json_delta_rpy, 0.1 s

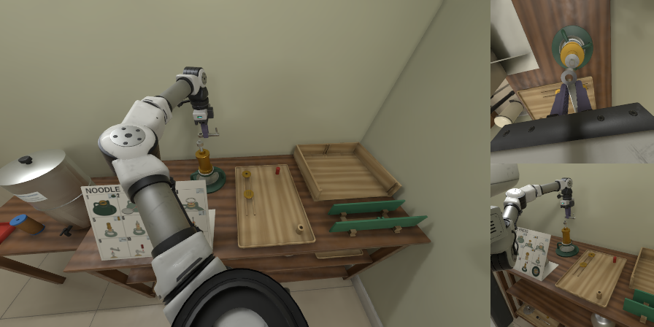R 872 122 310, -1 -1 -100, 100 1 -1, 15. Base. Camera 253 -6 704, 73 -5 -69, -7 -100 0

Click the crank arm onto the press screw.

{"arm": {"position": {"x": 2.4, "y": 3.7, "z": -1.0}, "rotation": {"roll": 0.1, "pitch": 0.2, "yaw": 1.3}, "grip": 0.00}}
